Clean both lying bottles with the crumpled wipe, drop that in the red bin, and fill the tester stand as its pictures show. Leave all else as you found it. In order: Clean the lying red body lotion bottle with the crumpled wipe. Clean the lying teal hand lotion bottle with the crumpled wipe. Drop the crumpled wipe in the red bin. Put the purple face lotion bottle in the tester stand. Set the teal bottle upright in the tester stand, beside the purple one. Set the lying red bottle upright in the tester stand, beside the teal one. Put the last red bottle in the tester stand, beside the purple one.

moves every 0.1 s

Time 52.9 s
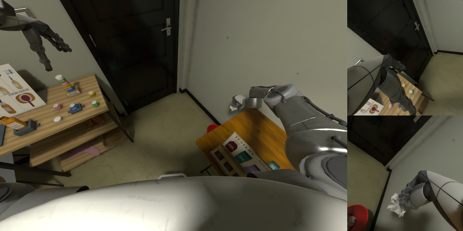C557 R626695404516597516470489595000t517543635i526555636m507553636r489551632e604585320 L393560352500600500508500400104t509510633i525388635m506387635r489387631e350560269

Rt502520492
Rt502520493
Rt502520493
Rt502520493
R499498497t502520492
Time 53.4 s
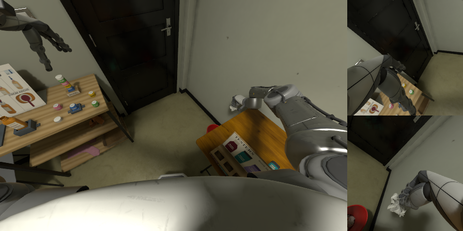C557 R626695404516597517470489595000t517543635i526555636m507553636r489551632e604585320 L393560352500600500508500400104t509510633i525388635m506387635r489387631e350560269

Rt502519492
Rt502519492
Rt502520493
R500498498t502520493
Rt502520493
Rt502518493i497489496m499495497r500502500
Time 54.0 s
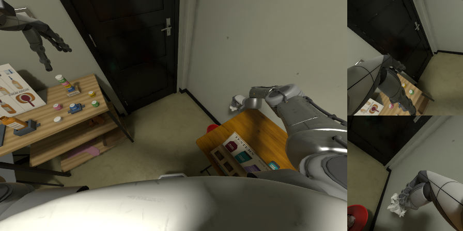C557 R626695404516597517470489595000t517543635i526555636m507553636r489551632e605585320 L393560352500600500508500400104t509510633i525388635m506387635r489387631e350560269

Rt500505497i499501499m500506499r500509501
Rt497487499i500518501m500520500r500520501
Rt496478499i502526500m500526501r500523500
Rt496478500i500523499m499517499r500522500
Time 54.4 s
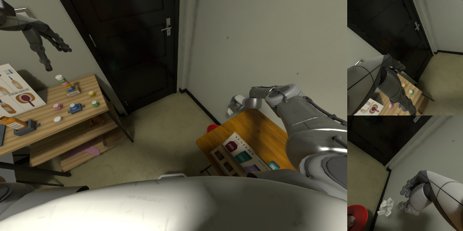C557 R626695404516597517470489595030t515528634i526574637m507574636r489573632e605585320 L393560352500600500508500400104t509510633i525388635m506387635r489387631e350560269

Ri499513498m499511499r500513499
Rt499496500
hold
hold
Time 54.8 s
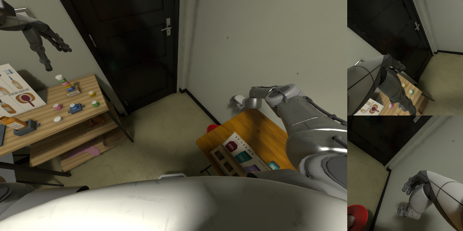C557 R626695404516597517470489595045t514520634i525581635m506581635r489582631e605585320 L393560352500600500508500400104t509510633i525388635m506387635r489387631e350560269

hold
hold
R499498498
hold
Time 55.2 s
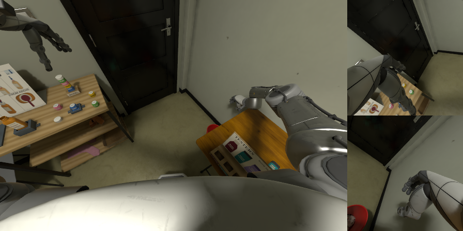C557 R626695404516597517470489595045t514520634i525581635m506581635r489582631e605585320 L393560352500600500508500400104t509510633i525388635m506387635r489387631e350560269

R500497498
hold
hold
hold
